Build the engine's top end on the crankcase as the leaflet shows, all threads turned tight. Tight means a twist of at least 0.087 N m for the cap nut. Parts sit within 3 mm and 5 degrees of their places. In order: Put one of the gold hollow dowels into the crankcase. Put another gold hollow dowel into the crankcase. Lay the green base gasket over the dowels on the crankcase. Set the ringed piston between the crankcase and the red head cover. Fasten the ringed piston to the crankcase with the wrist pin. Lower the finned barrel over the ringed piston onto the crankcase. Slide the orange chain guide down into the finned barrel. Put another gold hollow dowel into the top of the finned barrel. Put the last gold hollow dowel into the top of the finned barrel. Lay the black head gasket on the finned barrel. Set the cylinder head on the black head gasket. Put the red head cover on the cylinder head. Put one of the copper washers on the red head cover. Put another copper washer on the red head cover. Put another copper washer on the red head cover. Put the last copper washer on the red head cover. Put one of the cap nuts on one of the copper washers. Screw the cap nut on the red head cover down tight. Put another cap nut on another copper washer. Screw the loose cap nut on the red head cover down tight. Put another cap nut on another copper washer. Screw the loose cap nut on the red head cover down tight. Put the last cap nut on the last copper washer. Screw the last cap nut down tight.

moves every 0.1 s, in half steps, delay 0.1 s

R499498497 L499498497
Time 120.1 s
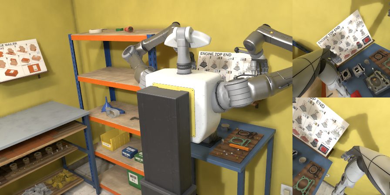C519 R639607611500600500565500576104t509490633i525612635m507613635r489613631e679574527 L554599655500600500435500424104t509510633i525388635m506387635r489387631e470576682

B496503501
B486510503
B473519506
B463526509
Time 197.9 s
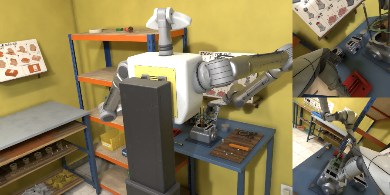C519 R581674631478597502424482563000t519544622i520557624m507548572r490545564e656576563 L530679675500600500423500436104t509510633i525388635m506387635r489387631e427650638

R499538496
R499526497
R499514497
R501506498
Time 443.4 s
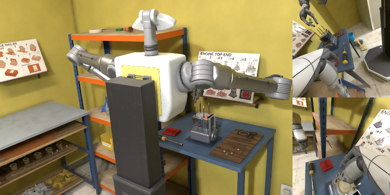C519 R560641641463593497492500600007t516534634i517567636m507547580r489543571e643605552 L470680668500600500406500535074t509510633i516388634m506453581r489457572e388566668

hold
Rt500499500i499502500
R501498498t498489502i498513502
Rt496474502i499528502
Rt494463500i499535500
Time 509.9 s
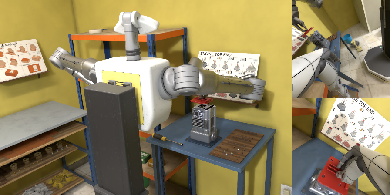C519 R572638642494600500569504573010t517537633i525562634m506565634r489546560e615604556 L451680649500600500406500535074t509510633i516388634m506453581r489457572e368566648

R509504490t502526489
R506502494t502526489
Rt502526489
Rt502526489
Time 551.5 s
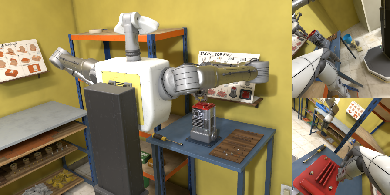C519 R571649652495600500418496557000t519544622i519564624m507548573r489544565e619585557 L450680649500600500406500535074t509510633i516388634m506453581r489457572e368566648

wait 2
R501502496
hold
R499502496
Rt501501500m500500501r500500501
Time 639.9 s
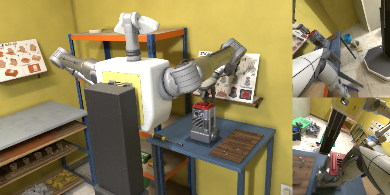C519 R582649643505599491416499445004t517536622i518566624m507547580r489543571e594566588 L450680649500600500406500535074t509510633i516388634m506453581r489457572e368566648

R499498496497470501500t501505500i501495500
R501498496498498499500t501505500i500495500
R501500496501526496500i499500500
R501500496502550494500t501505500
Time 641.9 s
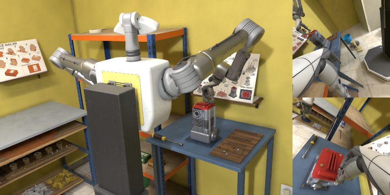C519 R582649643506599490444511582000t518540623i519562624m507547574r489545565e611544561 L451680649500600500406500535074t509510633i516388634m506453581r489457572e368566648

R501498498496432507500t499495500m500500502r500499502
R500498500496420507500i499502500r500499504
R500500500495416509500t500498499m500500502r500499504
R499500497495420509500t501505499i500498500m500500505r500500504
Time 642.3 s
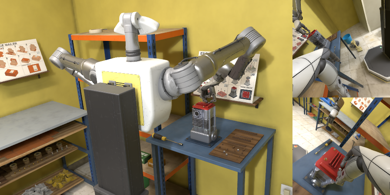C519 R582649643506599491410509542006t517535623i518567624m507547575r489544568e611555567 L451680649500600500406500535074t509510633i516388634m506453581r489457572e368566648

R499500497496432507500i501495500
R499498497494450504500t501505500
R499498496497474503500t501504500i501495500
Rt501504500i499500500
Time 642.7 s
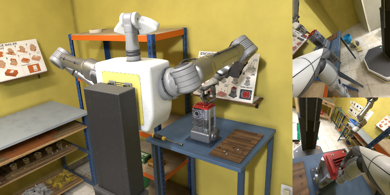C519 R581649643505599490400505498000t518540622i519563624m507547580r489544571e606561575 L450680649500600500406500535074t509510633i516388634m506453581r489457572e368566648

Rt501505500i500501500
Rt500502499i500496498
Rt500504498i501492497m500500498r500500498
Rt500505498m500500497r500500497
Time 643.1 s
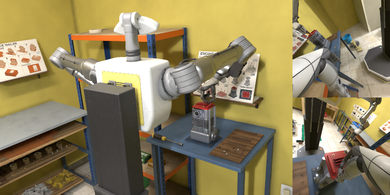C519 R582649643505599490400505497000t518542623i519563624m507547580r489544571e606562575 L451680649500600500406500535074t509510633i516388634m506453581r489457572e368566648

R499498497501506498500t500506497i501492497m500500497e497496503
R501500498501524496500t501508497m500500497r500500497e505488491
R501500496502544494500t501509496i502492496m500500497
R504500495504564493500t501510496r500501498
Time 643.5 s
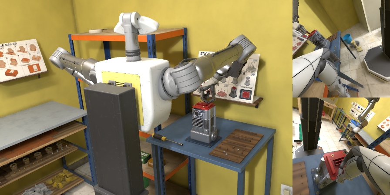C519 R581649643506599490401507510000t518541623i519561624m507547576r489544568e608558572 L450680649500600500406500535074t509510633i516388634m506453581r489457572e368566648

R504500495506576494500t501511495i502491496
R502500494506580494500t501512495i501490496m500500499r500501499
R502500494504580493500t501512495r500500499
R500500494504580493500t501513494i501489495m500501498
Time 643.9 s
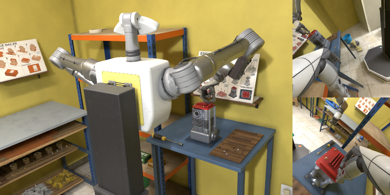C519 R582649643506599490422511562000t518541623i519561623m507547574r489545566e612548563 L450680649500600500406500535074t509510633i516388634m506453581r489457572e368566648

R498498493507582492500t501514494r500500499
R496498494507580492500t501514493i502488494r500500499
R496498494504574493500t501515493m500500499r500500498
R495498496504554495500t502516492i503487493
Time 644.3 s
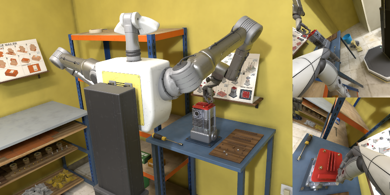C519 R582649643505599490472511595000t518541623i519560624m507548572r489545565e602533566 L451680649500600500406499535074t509510633i516388634m506453581r489457572e368566648

R494496498503536497500t502517492m500500499r500501499e476480515
R497498497501528496500t502518492i503486492m500500499r500501499e494496504
R500502494502534494500t502521490m500500499
R497502495502546494500t503520490i500486492m500500499e491502514
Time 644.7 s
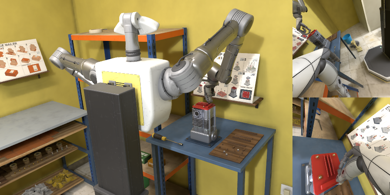C519 R582648643505599490501510600000t518542623i524558623m507548571r489546563e599529568 L451680649500600500406500535074t509510633i516388634m506453581r489457572e368566648

R495502496502552494500t503521490m500500499r500500499e498514514
R497504497502554492500t503521489i499485491m500500499e504524514
R497504495504556493500t503522488m500500499e510536514
R497504497504556495500t503523488i503484491m500501499r500501499e514546515
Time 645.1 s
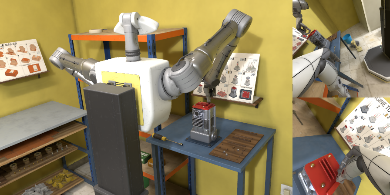C519 R582648642506599491540506592000t518542623i519558623m507548570r489546562e600533569 L450680649500600500406500535074t509510633i516388634m506453581r489457572e368566648

R497504497502554494500t504524488i504483491m500501498e503540524
R497504497502554494500t504525487i504483490
R496504499502556494500t503524487r500500499
R496504499504556495500t504524487i504482489
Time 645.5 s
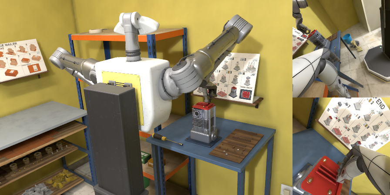C519 R582648642506599490573502568000t518542623i519558623m507549568r489547561e598538575 L450680649500600500406500535074t509510633i516388634m506453581r489457572e368566648

R496506499504556495500t504524487e458510545
R497506501502556494500t504524487
R497504501502556494500t504524488
R497504501502556494500t504524488
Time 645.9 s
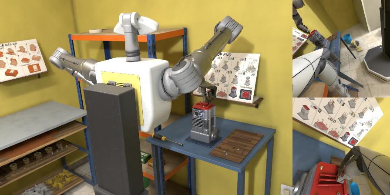C519 R581648642506599490595498531000t518542622i519559623m507549568r489546560e590539583 L450680649500600500406500535074t509510633i516388634m506453581r489457572e368566648

R497506501502540494500t504524487
R500506500501518498500t504524487
Rt502518491i504483489
Rt502518492
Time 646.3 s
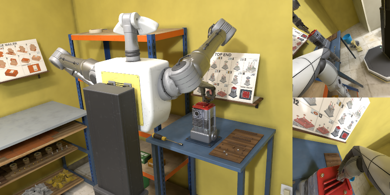C519 R581648643506599490600495509000t519546620i520556621m507549568r489546560e587541586 L450680649500600500406500535074t509510633i516388634m506453581r489457572e368566648

Rt502518492
Rt502518492
R499504496500500500500t502518492
Rt502518492
R501498496t503514494i503487492m500501498r500501498
Rt502508497i502493496m500501497
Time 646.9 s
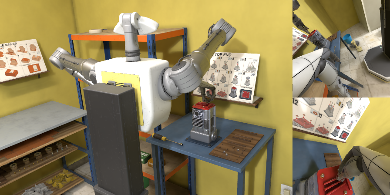C519 R581648643506599490600495508000t519546620i520556622m507549568r489546560e587541586 L450680649500600500406500535074t509510633i516388634m506453581r489457572e368566648

Rt500501499i500499499r500501498
Rt499497501i500503501m500500499
Rm500499503r500499502
Rm500498505r500498504
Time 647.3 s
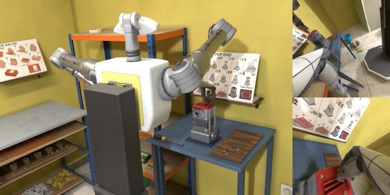C519 R581648642506599490600495508000t519544621i520558622m507550565r489547558e587541586 L451680649500600500406500535074t509510633i516388634m506453581r489457572e368566648

Rt500497500i500502500m500499505r500498505
R499498497t499493501i499505501m499499506r500499506
Rt498490501i498508501m499500506r500500507
R501496496i499507501m500500507r500499506
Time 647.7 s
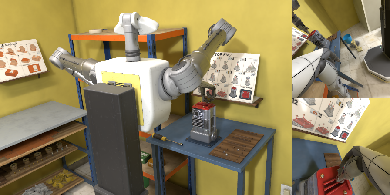C519 R581648643506599490600495508000t518540621i519562623m507548572r489545565e587541586 L450680649500600500406500535074t509510633i516388634m506453581r489457572e368566648

R502484494m500500503r500499505
R501472492i500502500m500500502r500498503
R500468487m500500502r500499502
R501472484
